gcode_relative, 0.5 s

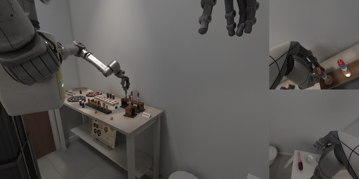R 500 -453 1338, 0 0 -100, 100 0 0, 104, tips 9 -10 133, 25 112 135, 7 113 135, -11 113 131. L 585 426 971, 0 0 -100, -85 -53 0, 12, tips 17 -38 133, 27 -69 135, 6 -62 133, -11 -46 60. Base. Camera 169 -697 1298, 39 88 -27, 91 -42 -2

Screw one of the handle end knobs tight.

T1 G91 G1 X0.8 Y-0.6 Z-0.5
T2 G91 G1 X2.7 Y-1.2 Z-0.1 A0.1 B0.2 C33.7 S10.6
T2 M100 (thumb) 0.1 -1.0 1.6
T2 M100 (index) -1.6 8.9 0.2
T2 M100 (middle) 0.0 1.4 1.4
T2 M100 (ring) 0.0 2.5 11.1
